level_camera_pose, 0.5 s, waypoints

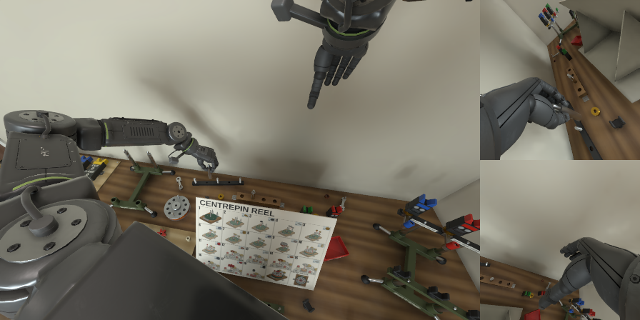R 148 175 317, 0 100 0, 47 0 88, 81, tips 13 -10 103, 18 89 104, 3 90 105, -11 90 102, -24 88 86. L -123 575 432, 1 100 0, -100 1 2, 8, tips 12 -28 104, 20 -48 105, 5 -48 106, -9 -36 47, -18 -35 43. Base. Head 28 50. Camera 1585, 0 77 64, 100 0 0
R537544329500600500547500588081t500500500i500500500m500500500r500500500l500500500 L469644358501600500400501502008t500500500i500500500m500500500r500500500l500500500 B500500500 E500500

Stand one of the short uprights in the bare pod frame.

L456650361500600500400500499000t501484494i498508497m500507497
